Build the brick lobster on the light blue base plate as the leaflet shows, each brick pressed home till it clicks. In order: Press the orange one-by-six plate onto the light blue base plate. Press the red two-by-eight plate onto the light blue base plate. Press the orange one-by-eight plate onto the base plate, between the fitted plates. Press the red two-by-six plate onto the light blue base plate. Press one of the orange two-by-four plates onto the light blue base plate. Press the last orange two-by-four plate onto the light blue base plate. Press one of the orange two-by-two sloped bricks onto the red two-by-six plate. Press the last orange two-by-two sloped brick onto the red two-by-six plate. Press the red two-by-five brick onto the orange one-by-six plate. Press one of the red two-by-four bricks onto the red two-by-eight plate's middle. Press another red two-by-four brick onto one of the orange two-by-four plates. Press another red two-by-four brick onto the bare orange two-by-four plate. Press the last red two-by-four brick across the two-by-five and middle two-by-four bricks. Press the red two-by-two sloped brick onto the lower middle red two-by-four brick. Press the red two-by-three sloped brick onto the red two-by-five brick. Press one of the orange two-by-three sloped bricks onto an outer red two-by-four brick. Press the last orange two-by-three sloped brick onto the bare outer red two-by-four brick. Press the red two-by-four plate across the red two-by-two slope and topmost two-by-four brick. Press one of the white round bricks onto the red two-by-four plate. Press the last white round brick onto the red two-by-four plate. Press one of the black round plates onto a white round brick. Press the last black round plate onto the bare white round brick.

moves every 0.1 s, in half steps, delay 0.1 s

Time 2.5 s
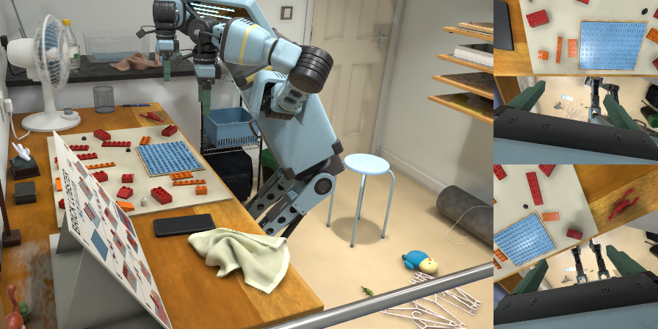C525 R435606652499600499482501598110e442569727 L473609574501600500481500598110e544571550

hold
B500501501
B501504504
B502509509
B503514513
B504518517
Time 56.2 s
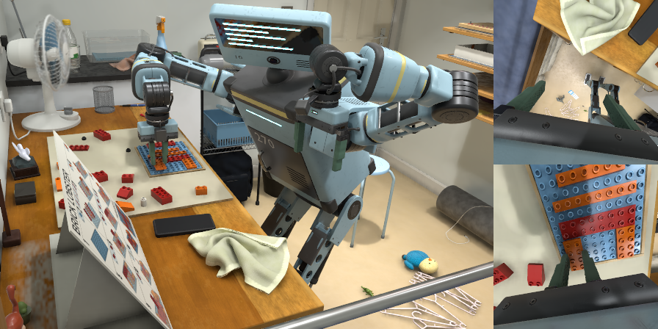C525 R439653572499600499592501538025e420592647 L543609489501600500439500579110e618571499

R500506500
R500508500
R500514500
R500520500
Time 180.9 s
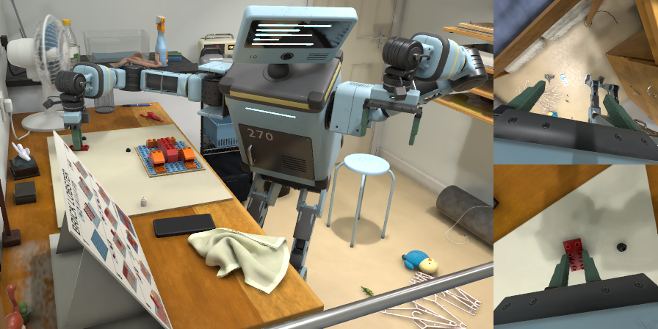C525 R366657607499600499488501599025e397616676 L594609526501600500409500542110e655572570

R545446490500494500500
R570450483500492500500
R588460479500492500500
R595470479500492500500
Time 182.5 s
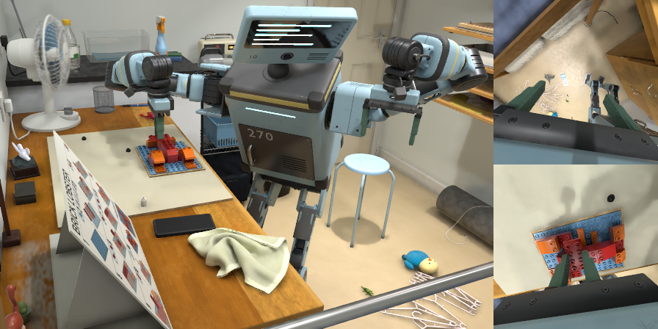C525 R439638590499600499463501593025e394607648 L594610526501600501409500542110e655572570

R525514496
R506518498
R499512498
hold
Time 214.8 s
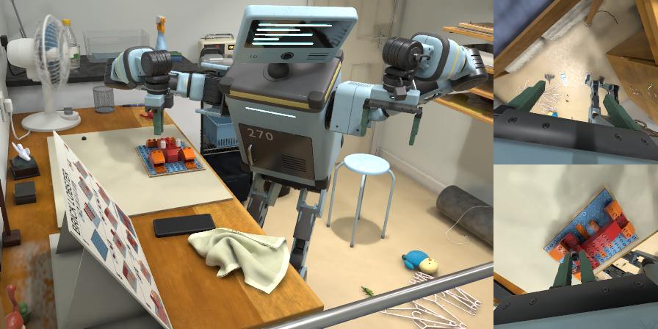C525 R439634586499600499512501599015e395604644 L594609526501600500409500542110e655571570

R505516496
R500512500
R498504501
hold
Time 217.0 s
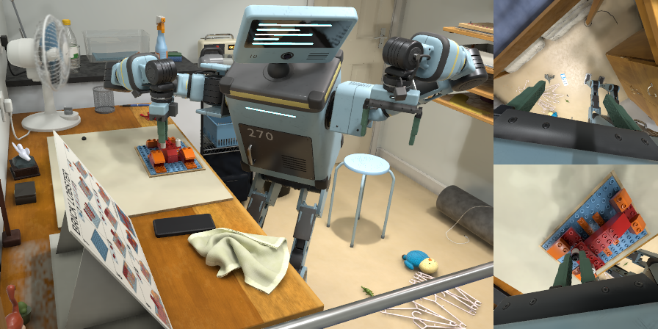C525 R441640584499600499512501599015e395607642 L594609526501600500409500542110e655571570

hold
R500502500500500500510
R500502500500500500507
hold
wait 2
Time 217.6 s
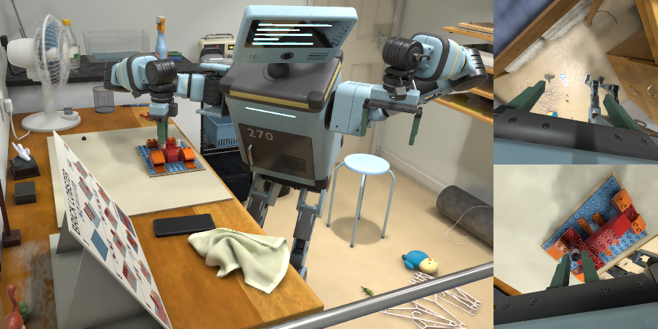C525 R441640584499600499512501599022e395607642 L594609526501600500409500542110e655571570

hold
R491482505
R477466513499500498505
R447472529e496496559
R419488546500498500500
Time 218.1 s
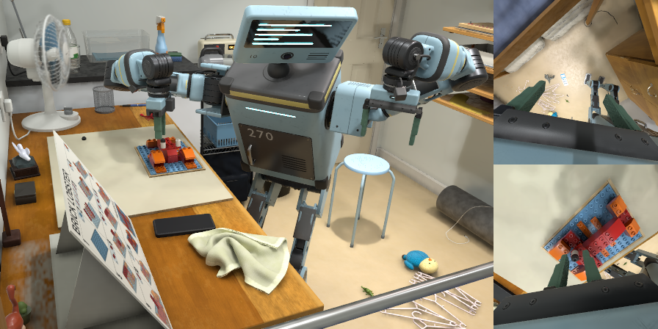C525 R438635586500600498512502599027e395606644 L594609526501600500409500542110e655571570

R405498554
R404502555
R405504554501498502500
R404504553
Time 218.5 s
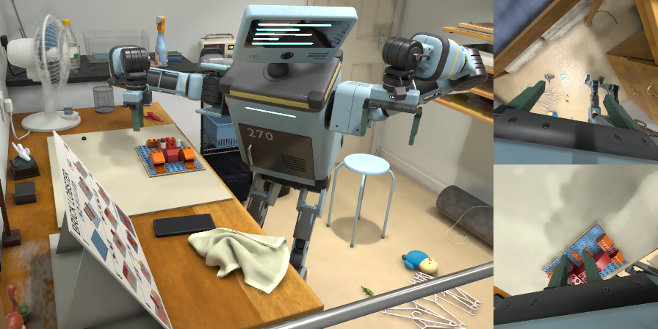C525 R417635598500600498511502599027e395610663 L594609526500600500409500542110e655571570

R402506554500498500500
R404508555
R405510554500498500500
R404512553501498502500
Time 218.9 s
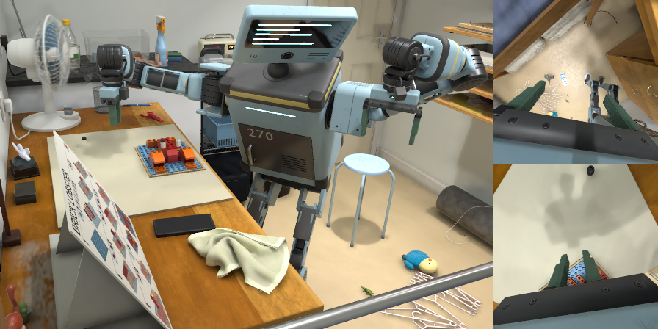C525 R396636610500600498510502600027e398613679 L594609526500600500409500542110e655571570

R404516553501498502500
R407522553
R411528549e509508524
R419534546501498502500e506508518
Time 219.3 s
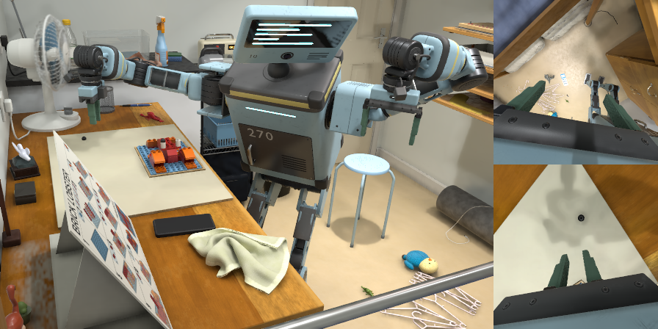C525 R376640621500600499509501600027e401615687 L594609526500600500409500542110e655571570

R439536533e504508515
R462536520e506506511
R483532508
R494526502
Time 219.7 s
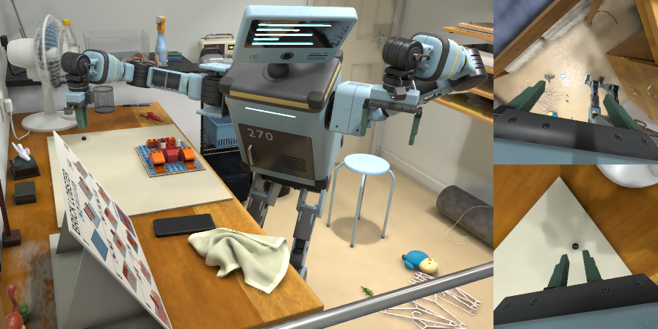C525 R364648628500600499508501600027e403616691 L594610526501600501409500542110e655572570

R500514500
hold
hold
hold
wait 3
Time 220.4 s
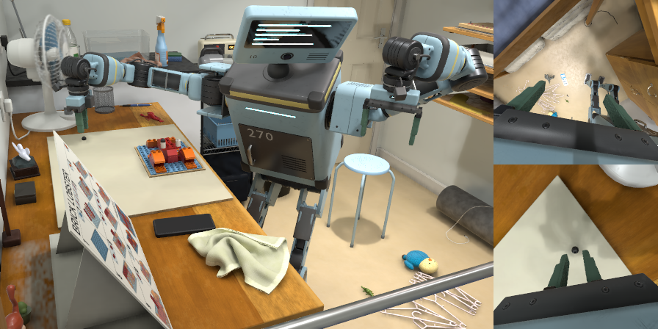C525 R364651628500600499508501600027e403617691 L594609526501600500409500542110e655572570

R499520498
R499538498
R500536500
R500524500
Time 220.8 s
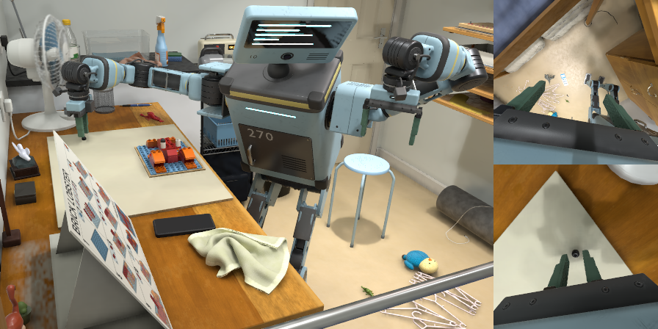C525 R364656628500600499508501600027e404617692 L594609526501600500409500542110e655572570

R502514499
R502508499
hold
hold
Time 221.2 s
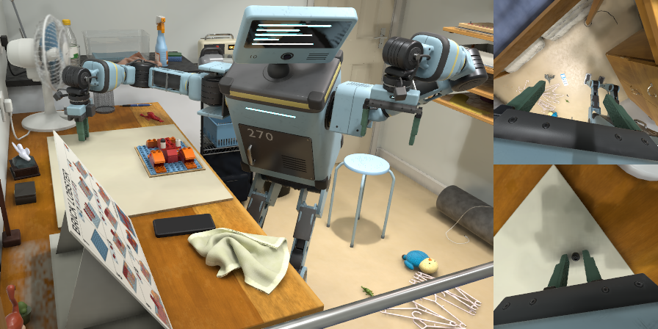C525 R364658628500600499508501600027e404617693 L594609526501600500409500542110e655572570

R498498501500500500473
hold
R500500500
hold
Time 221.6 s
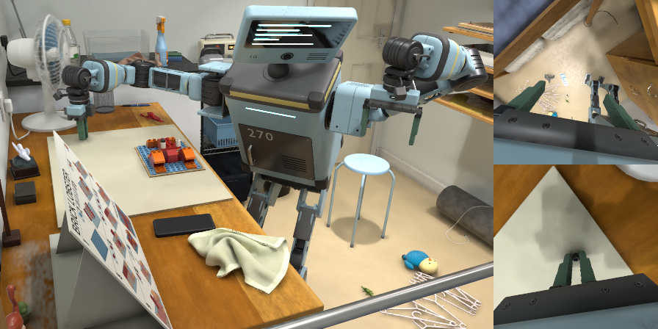C525 R364658628500600499508501600015e404617693 L594609526501600500409500542110e655572570

hold
hold
R505474496
R514448492
R541438481
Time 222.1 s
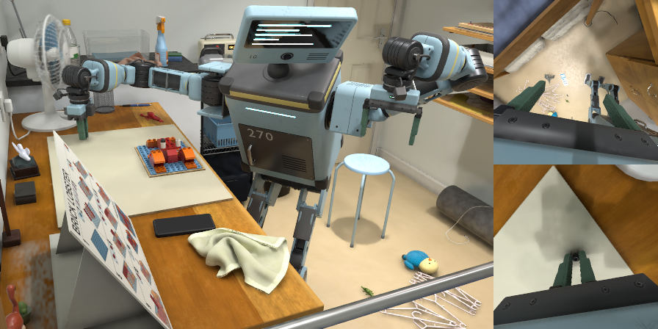C525 R365656627500600499508501600015e404617692 L594609526501600500409500542110e655572570

R566442471
R584450465500502500500
R592460461
R595470459
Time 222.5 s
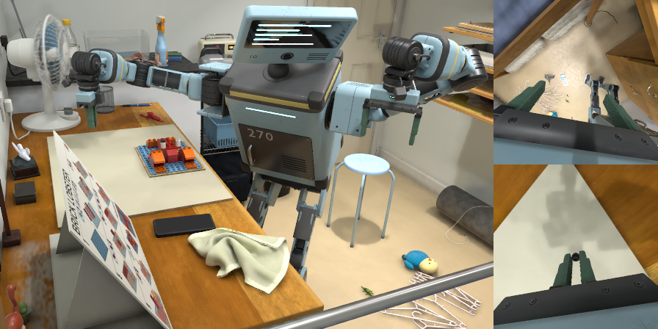C525 R377644622499600499508501600015e403616690 L594609526501600500409500542110e655572570

R596476457500502497500
R598480456
R599484455499502498500
R599488455
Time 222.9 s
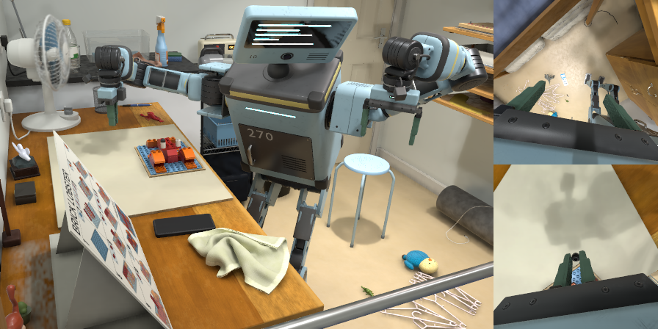C525 R398638613499600499509501600015e400614683 L594609526501600500409500542110e655572570

R599488455500502500500e482480438 Le500498500
R599490455
R599490455499502498500
R601494457500502497500
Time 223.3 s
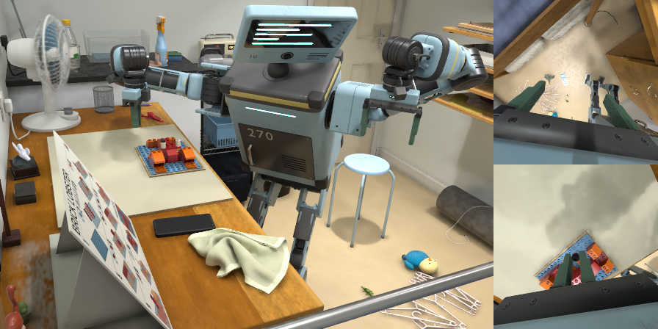C525 R419635603498600499511501599015e396610670 L594609526501600500409500542110e655571570

R599492458
R596494457e501470405
R590496460499502498500e510468409
R571498470e513474426
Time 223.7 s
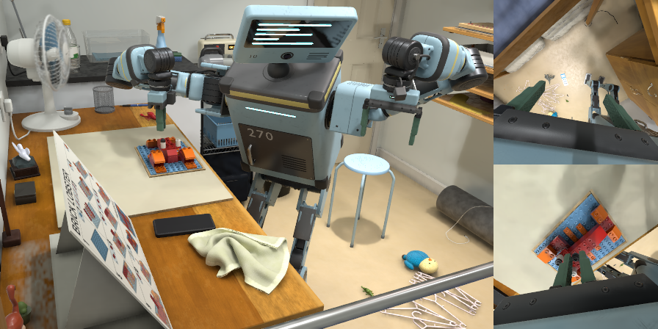C525 R441634594499600499511501599015e395605650 L594609526501600500409500542110e655571570

R548500480
R524510489
R508518497
R500514500
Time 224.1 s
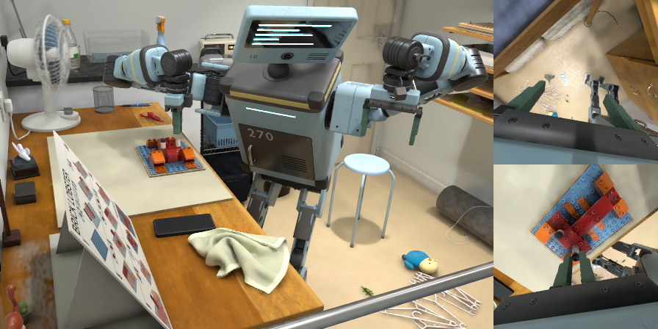C525 R452634589500600499512501599015e396601638 L594609526501600500409500542110e655571570

hold
hold
hold
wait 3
R497504500
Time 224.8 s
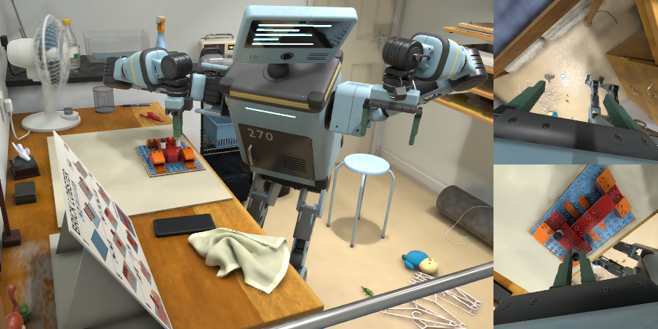C525 R452636589500600499512501599015e396602638 L594609526501600500409500542110e655571570

R497508500
R498510501
R500508500
R500506500
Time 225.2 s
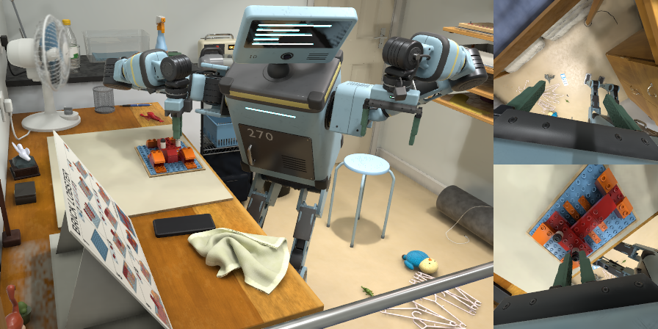C525 R452638589500600499512501599015e396603638 L594609526501600500409500542110e655571570

R500508500
R500510500
R500512500
R500510500
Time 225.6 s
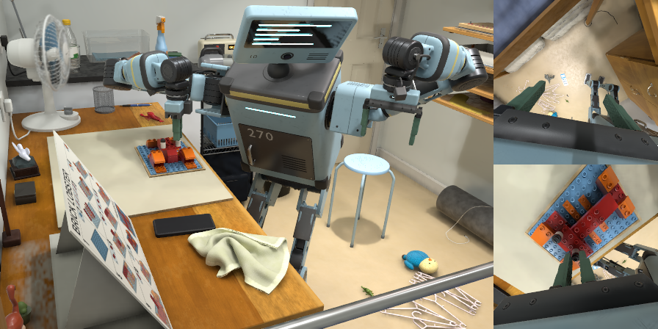C525 R452639589500600499512501599015e396604639 L594609526501600500409500542110e655571570

hold
R498504501
hold
R498502501
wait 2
R500502500501500502510
R500502500501500502507
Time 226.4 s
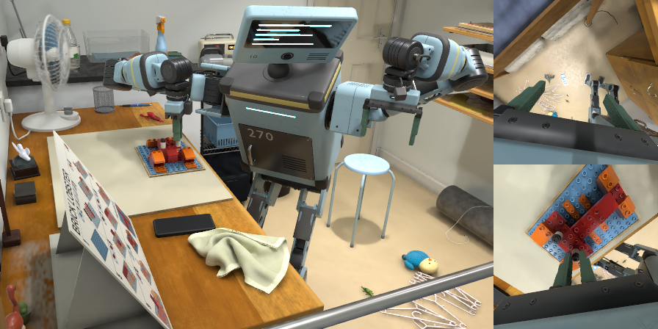C525 R452639589500600499512501599015e396604639 L594609526501600500409500542110e655572570

hold
hold
hold
hold
R500482500
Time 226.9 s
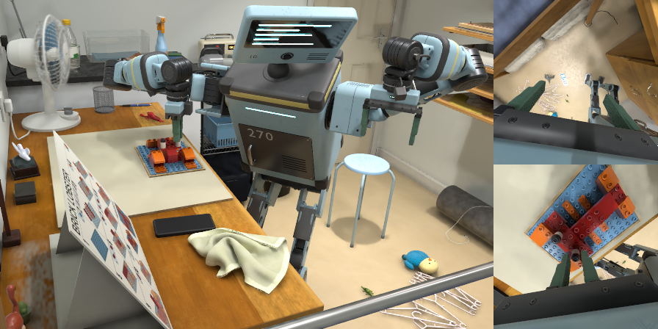C525 R452640589500600499512501599022e396604638 L594609526501600500409500542110e655571570

R499460498500500500540
R497438492500500500540
R493426485500500500540e512462486
R490422475500500500540e516448488
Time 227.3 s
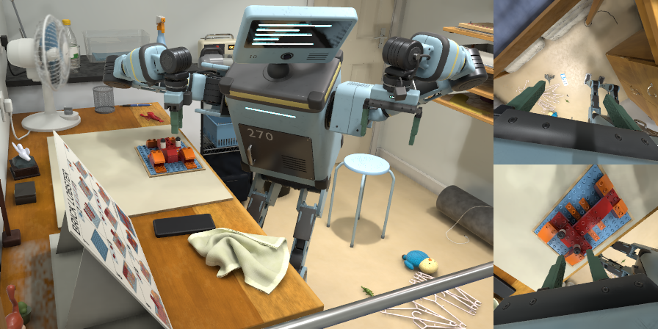C525 R451630588499600499512501599047e397601637 L594609526501600500409500542110e655571570

R488426469500500500540e516450488
R488442469500500500540e513466485
R490458475500500500527
R492474481
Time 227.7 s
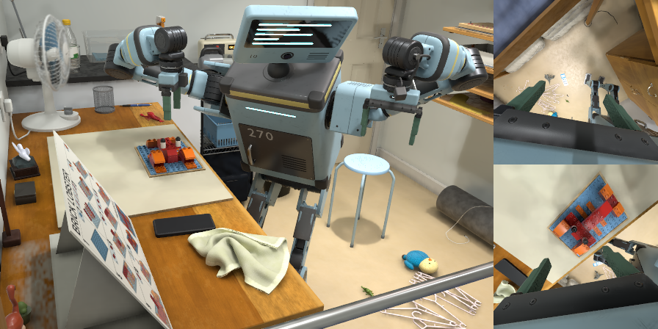C525 R449615582500600499512501599105e400591634 L594609526501600500409500542110e655571570

R496484488
R498492494
hold
hold
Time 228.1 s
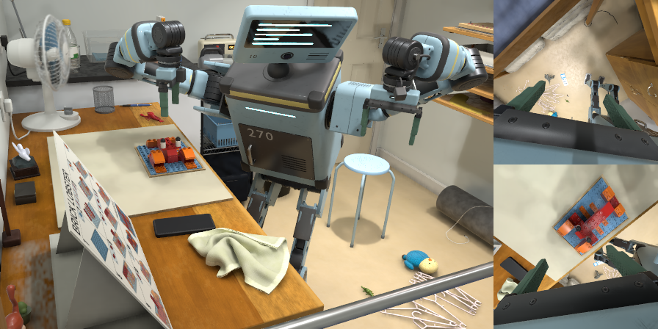C525 R448612580500600499512501599110e401590631 L594609526501600500409500542110e655571570

hold
hold
hold
hold
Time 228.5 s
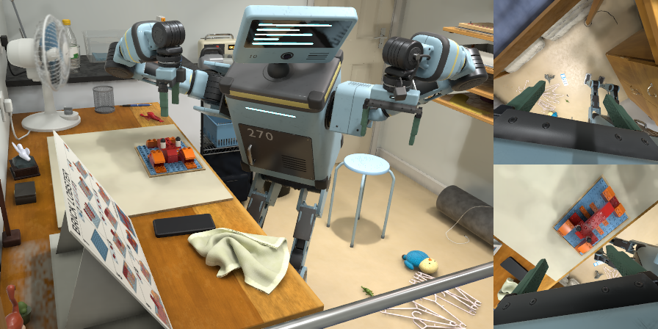C525 R448612580500600499512501599110e401590631 L594609526501600500409500542110e655571570

hold
hold
hold
hold
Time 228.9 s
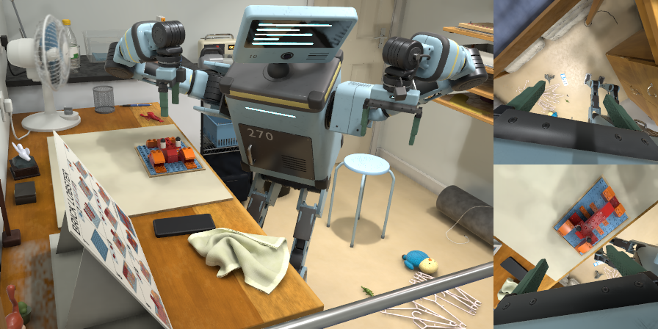C525 R448612580500600499512501599110e401590631 L594609526501600500409500542110e655571570

done
